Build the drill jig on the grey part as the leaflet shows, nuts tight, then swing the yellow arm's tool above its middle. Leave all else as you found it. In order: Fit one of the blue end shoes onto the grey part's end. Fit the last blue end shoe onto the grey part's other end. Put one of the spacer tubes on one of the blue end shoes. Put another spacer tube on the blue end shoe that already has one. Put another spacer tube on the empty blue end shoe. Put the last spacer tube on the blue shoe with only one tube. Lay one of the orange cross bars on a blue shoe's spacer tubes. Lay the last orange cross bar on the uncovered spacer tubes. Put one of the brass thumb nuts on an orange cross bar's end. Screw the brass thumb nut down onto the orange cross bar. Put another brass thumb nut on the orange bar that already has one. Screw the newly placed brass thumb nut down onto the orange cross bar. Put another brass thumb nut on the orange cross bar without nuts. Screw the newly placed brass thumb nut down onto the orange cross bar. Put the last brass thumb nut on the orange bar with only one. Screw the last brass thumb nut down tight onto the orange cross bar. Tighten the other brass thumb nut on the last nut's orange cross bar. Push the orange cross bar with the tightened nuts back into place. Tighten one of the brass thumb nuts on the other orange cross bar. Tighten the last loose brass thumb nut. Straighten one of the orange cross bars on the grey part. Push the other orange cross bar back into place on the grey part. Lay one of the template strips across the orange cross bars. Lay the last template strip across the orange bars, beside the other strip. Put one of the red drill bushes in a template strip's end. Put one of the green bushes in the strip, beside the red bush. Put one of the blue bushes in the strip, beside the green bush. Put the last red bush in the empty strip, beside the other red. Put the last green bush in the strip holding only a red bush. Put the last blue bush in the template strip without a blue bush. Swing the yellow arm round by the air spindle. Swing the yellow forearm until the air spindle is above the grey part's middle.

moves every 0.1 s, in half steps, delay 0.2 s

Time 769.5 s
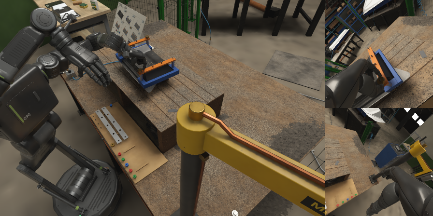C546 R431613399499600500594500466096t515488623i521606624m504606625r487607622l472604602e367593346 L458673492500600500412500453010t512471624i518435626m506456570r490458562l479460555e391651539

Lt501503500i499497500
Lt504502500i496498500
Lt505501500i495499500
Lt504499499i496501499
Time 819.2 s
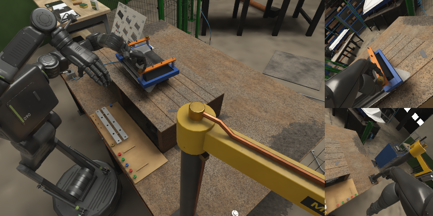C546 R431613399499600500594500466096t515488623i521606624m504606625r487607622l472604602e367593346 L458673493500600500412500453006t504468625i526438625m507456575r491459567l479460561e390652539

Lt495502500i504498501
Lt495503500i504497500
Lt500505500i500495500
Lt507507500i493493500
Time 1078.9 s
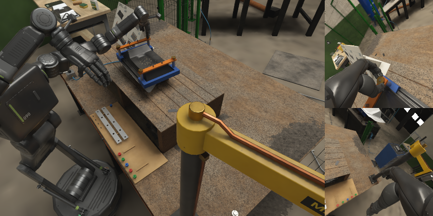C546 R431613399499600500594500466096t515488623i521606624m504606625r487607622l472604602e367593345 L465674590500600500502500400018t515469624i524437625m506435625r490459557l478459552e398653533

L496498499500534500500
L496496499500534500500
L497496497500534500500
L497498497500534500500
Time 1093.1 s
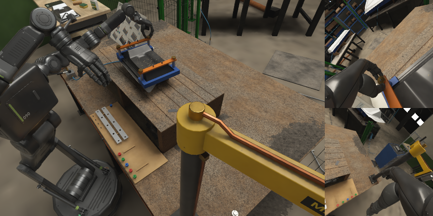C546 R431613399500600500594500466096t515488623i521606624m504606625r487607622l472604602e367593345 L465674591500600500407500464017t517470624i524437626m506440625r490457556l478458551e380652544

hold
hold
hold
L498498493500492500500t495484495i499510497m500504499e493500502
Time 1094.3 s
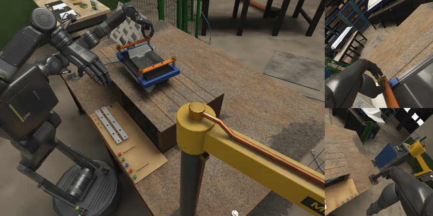C546 R431613399500600500594500466096t515488623i521606624m504606625r487607622l472604602e367593345 L466673590500600500410500457027t516475625i524433626m506435626r490457556l478458551e379652545

L492454499t499503500i500496500m500494500r500501504l501501504e473394509
L486442493500496500500m500500501r500501507l501501506e475416504
L486438480500492500500
L483434472501480498500m500501500r500501503l500501502
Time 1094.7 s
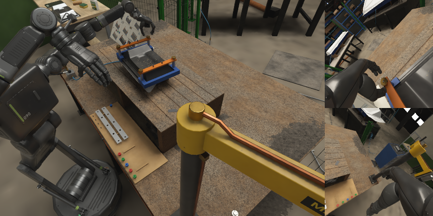C546 R431613399499600500594500466096t515488623i521606624m504606625r487607622l472604602e367593345 L465666590499600500407500463042t515482624i524425625m506424625r490459562l479460556e375636546

L480438473500470500500r500500501l500500501
L487448482500462500500l500500501
L498462495500462500500
L512472502500462500500
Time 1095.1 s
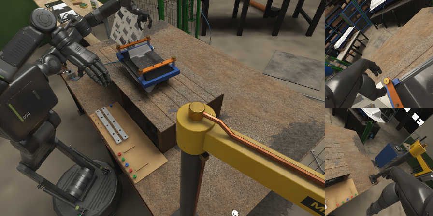C546 R431613399499600500594500466096t515488623i521606624m504606625r487607622l472604602e367593345 L462654586500600500416500446042t515482624i524425626m506425625r490460566l479461559e372630547

L517476511500462500500
L521482512500462500500
L519486511500462500500
L518490509501462498500
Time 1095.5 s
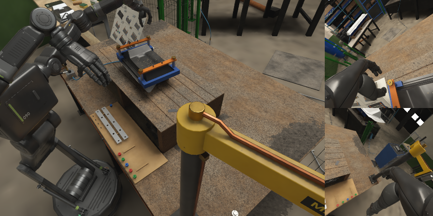C546 R431613399500600500594500466096t515488623i521606624m504606625r487607622l472604602e367593345 L465650588500600500434500425042t515482624i524425626m506425625r490460566l478461559e377620542

L516494508501462498500
L511500506501462498500
L506504502502462501500
L498510493502462501500
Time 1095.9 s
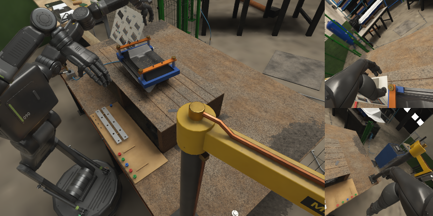C546 R431613399500600500594500466096t515488623i521606624m504606625r487607622l472604602e367593345 L469649590500600500456500410042t515482624i524425626m506425625r490460566l478461559e387615534

L492516486500462500500
L482524478500462500500
L474528473500462500500
L463534467500462500500
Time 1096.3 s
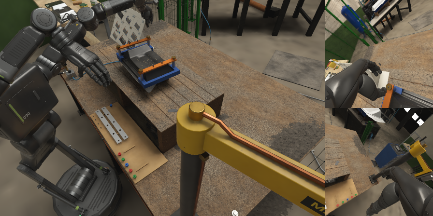C546 R432613399499600500594500466096t515488623i521606624m504606625r487607622l472604602e367593345 L469653588500600500481500402042t515482624i524425626m506425625r490460566l479461559e391615531

L456536462500462500500
L451538458500462500500
L447534459500462500500e473500515
L440530465499462502500e472496513
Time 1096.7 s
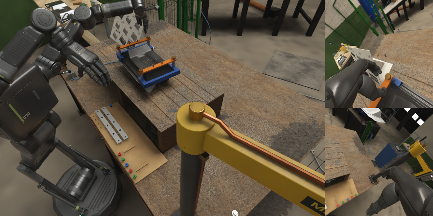C546 R431613399499600500594500466096t515488623i521606624m504606625r487607622l472604602e367593345 L461660582500600501508501400042t515482624i524425626m506425625r490460566l479461559e385614535

L438522472497462501500e473492509
L434514482498462499500
L433512490500464500500
L447516499499472502500
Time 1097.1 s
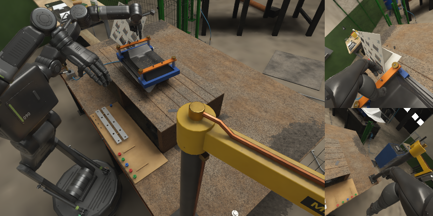C546 R431613399499600500594500466096t515488623i521606624m504606625r487607622l472604602e367593345 L449666576501600501535500406042t515482624i524425626m506425625r490460566l479461559e379613538

L463524503497480501500
L480518503
hold
hold
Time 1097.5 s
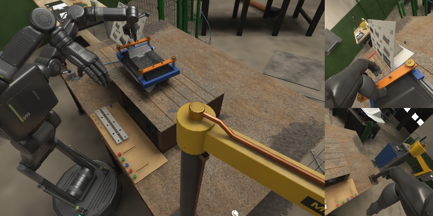C546 R431613399500600500594500466096t515488623i521606624m504606625r487607622l472604602e367593345 L441670577501600500548500412042t515482624i524425626m506425625r490460566l479461559e375615540

hold
hold
L498510499502498501500t500497500i500502500m500501500
L496522499t500493499i500504499m500504499r500500499l500500499
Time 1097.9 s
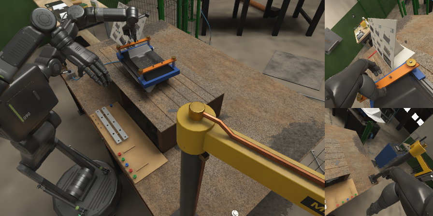C546 R431613399500600500594500466096t515488623i521606624m504606625r487607622l472604602e367593345 L441670577500600500548500412042t515482624i524425626m506425625r490460566l479461559e375615540

L496532499499498502500t500498500i500502500m500501500r500500501l501500500
L498526499t500501500i500499500r500500501
L498516499l500500501
Li500499500
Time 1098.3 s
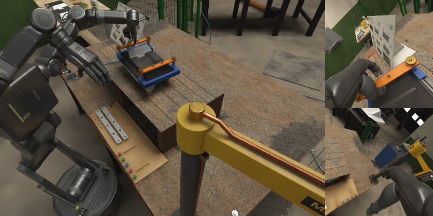C546 R431613399499600500594500466096t515488623i521606624m504606625r487607622l472604602e367593345 L441676577499600500549500413036t515478624i524427625m506427625r490460566l479461559e376617541

hold
hold
Lt500495500i500505500m500505500
L499498497
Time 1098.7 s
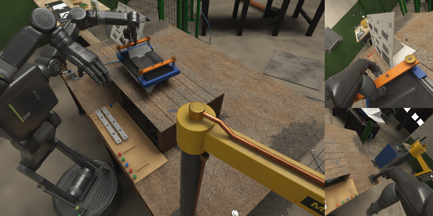C546 R431613399500600500594500466096t515488623i521606624m504606625r487607622l472604602e367593345 L441677577499600500549500413038t515479624i524426625m506426625r490460566l478461560e376618541

Li500505500m500505500
Lt500496500i500505500m500505500
Li500505500m500505500
Lt500501500i500505500m500505500
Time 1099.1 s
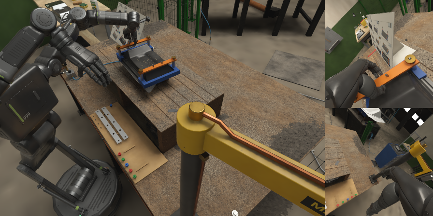C546 R431613399499600500594500466096t515488623i521606624m504606625r487607622l472604602e367593345 L441677577499600500549500413027t515474624i524433625m506433625r490460566l478461560e376618541

Lt500491498i499504499m500504498r500500499l500500499
Lt502480494i499508497m500508496r500500497l501500497
Lt503471490i498512495m499512494
Lr500500497l501499497
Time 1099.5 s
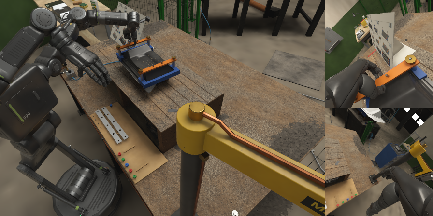C546 R431613399500600500594500466096t515488623i521606624m504606625r487607622l472604602e367593345 L441677577499600500549500413024t515473624i524435625m507435625r490459565l479461559e376618541

Li498514496m499513495r500500497l501500497
Lr500500497l500500498
Lr500500497l500500498
hold
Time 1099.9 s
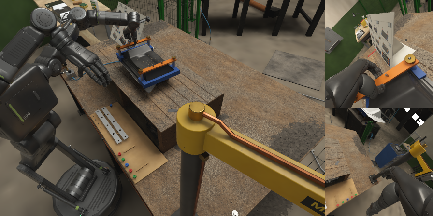C546 R431613399499600500594500466096t515488623i521606624m504606625r487607622l472604602e367593345 L441677577499600500549500413022t515472624i523435625m506435625r490460561l479461555e376618541

Lr500500497l500499498
hold
L497492497
L497488497r499499499l500499499
L497488497500498500500
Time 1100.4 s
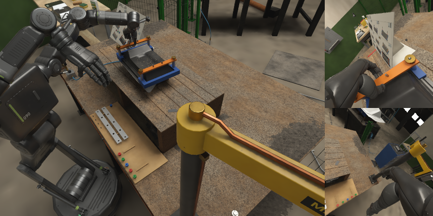C546 R431613399500600500594500466096t515488623i521606624m504606625r487607622l472604602e367593345 L441677577499600500549500413022t515472624i523435625m506435625r491460558l479460552e376618541

L497488497501496498500
L496490494503494499500r500499499l500499499
L496494494
L498498495500496500500
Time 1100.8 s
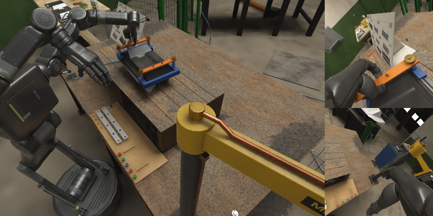C546 R431613399499600500594500466096t515488623i521606624m504606625r487607622l472604602e367593345 L441676577500600500551500414023t515472624i523435625m506435625r490459557l478459552e376618541

L497502497m500514494r500498499
hold
hold
hold
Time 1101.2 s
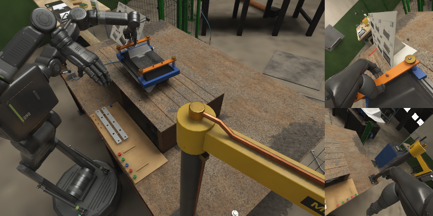C546 R431613399499600500594500466096t515488623i521606624m504606625r487607622l472604602e367593345 L441677576500600500553500415022t515472624i523435625m507435625r490457556l478458551e376618541

L496496500
hold
L496498500
L496500500
hold
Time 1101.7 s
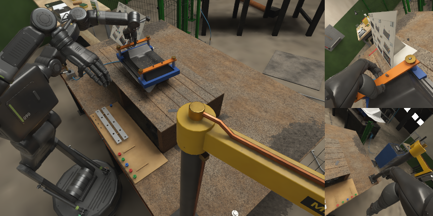C546 R431613399499600500594500466096t515488623i521606624m504606625r487607622l472604602e367593345 L441677576500600500553500415022t515472624i524435625m507435625r490457556l478458551e376618541

L496500499
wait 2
Lt501486496i499507498m499507497
Lt500499500i500500501m500501500
Lt500501500i500499500m500499500
Lt500501500i500498500m500498500
Lt500501500i500498500m500497500
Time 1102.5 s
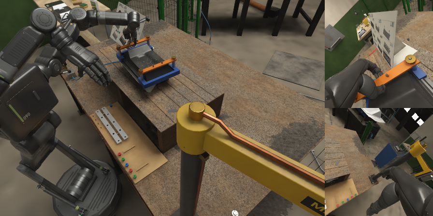C546 R431613399499600500594500466096t515488623i521606624m504606625r487607622l472604602e367593345 L441677576500600500553500415026t515475624i524434626m507434625r490457556l478458551e376618541

Lt500501500i500497500m500497500
Lt500507500i500492500m500492500r500502504l501502502
Lt500507500r500501503l500501503
Lt500504500r500502507l501502506
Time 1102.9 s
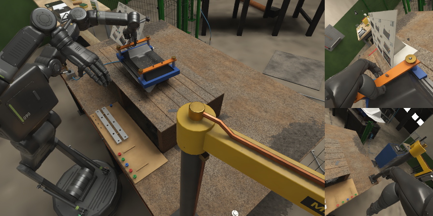C546 R431613399499600500594500466096t515488623i521606624m504606625r487607622l472604602e367593345 L440677577500600500553500415033t515478624i524430626m507430625r490457557l478458551e376618541

Lr500501504l500501504
Lr500500504
Lr500500502l500500502
Lr500500502
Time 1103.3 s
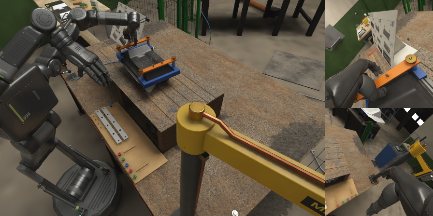C546 R431613399500600500594500466096t515488623i521606624m504606625r487607622l472604602e367593345 L440677576500600500553500415042t515482624i524425626m507425625r490459564l478460558e376618541

Lr500500502
L499496497r500501501l500500501
L499492497r500501501
L499480497
L496462499
L500454496500504500500l501501501
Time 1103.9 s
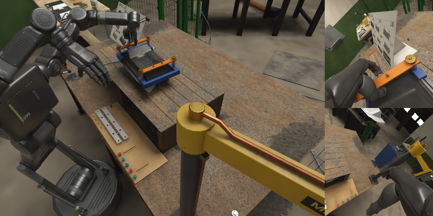C546 R431613399499600500594500466096t515488623i521606624m504606625r487607622l472604602e367593345 L441676576500600500553500415042t515482624i524425626m507425625r490460566l478460559e376618541

L501454492500514500500
L506466485500524500500e487478495
L507474481500534500500
L510484478500538500500
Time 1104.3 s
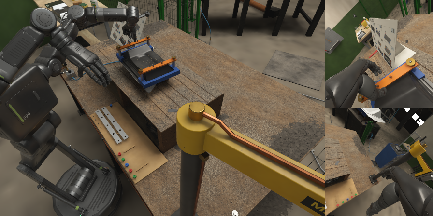C546 R431613399499600500594500466096t515488623i521606624m504606625r487607622l472604602e367593345 L441668575500600500545500411042t515482624i524425626m507425625r490460566l479461560e374614540

L510488478500540500500
L510492478500540500500
L510492478500540500500
L511494476500540500500
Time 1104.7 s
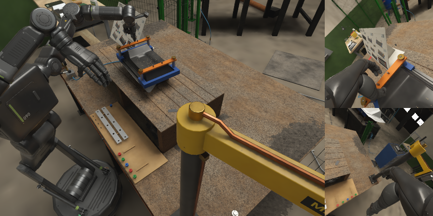C546 R431613399499600500594500466096t515488623i521606624m504606625r487607622l472604602e367593345 L444666571499600500519500402042t515482624i524425626m507425625r490460566l479461560e369611541

L511496476501542498500
L510498478501540498500
L510498478500540500500
L510498480500540500500
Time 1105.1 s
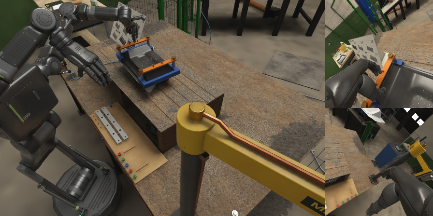C546 R431613399499600500594500466096t515488623i521606624m504606625r487607622l472604602e367593345 L446665567500600500490500400042t515482624i524425626m507425625r490460566l479461560e364611542

L510498480500540500500
L510498480500540500500e479500505
L510498480500540500500e480498503
L506496483500542500500
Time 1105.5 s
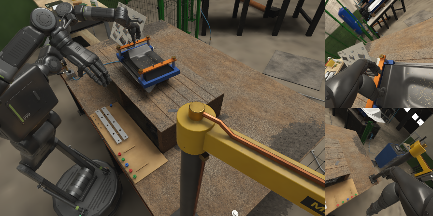C546 R431613399499600500594500466096t515488623i521606624m504606625r487607622l472604602e367593345 L448665563500600501463500407042t515482624i524425626m507425625r490460566l479461560e360612544

L506496485500542500500
L504496489500540500500
L503498493498540499500
L502498494498540499500
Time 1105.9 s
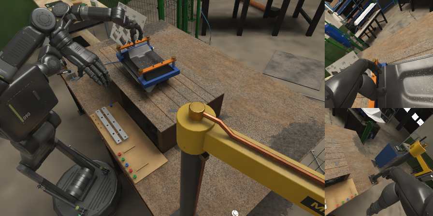C546 R431613399500600500594500466096t515488623i521606624m504606625r487607622l472604602e367593345 L450665561499600501437500422042t515482624i524425626m507425625r490460566l479461560e355612545

L503498493500540500500
L507500488500540500500
L508500484500540500500
L512500479500540500500
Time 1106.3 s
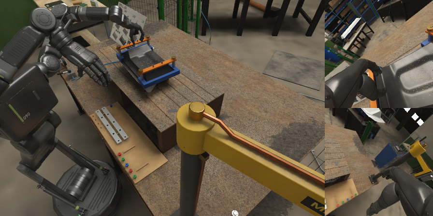C546 R431613399500600500594500466096t515488623i521606624m504606625r487607622l472604602e367593345 L451665559500600500418500443042t515482624i524425626m507425625r490460566l479461560e351615546

L514498475500540500500
L517498472500540500500
L518498468500540500500
L522498463500542500500
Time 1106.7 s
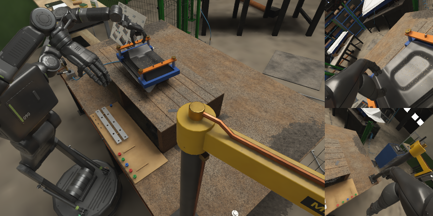C546 R431613399500600500594500466096t515488623i521606624m504606625r487607622l472604602e367593345 L454666555499600500405500468042t515482624i524425626m507425625r490460566l479461560e352620548

L524498460500542500500
L524498460500540500500
L525498456500540500500
L526496452498540499500
